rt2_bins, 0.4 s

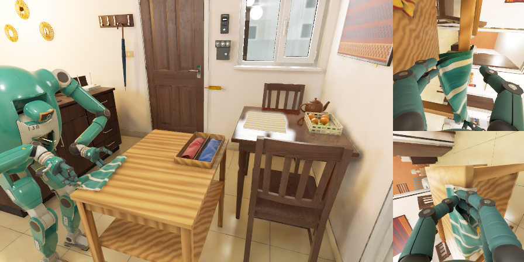R 417 -120 790, 84 -1 -54, -54 0 -84, 0, tips 0 -7 146, 12 5 148, -12 7 148. L 394 134 744, 99 -1 -16, 16 0 99, 80, tips 0 49 145, 12 -48 147, -12 -47 146. Base. Camera 1179 -703 1356, -29 88 -39, 95 31 -1

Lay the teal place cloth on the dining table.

0 128 128 128 128 128 128 255 128 128 128 128 128 128 128 128 128 133 128 128 128 128 128 93 128 128 128 128 128 128 128 128 128 128 128 128
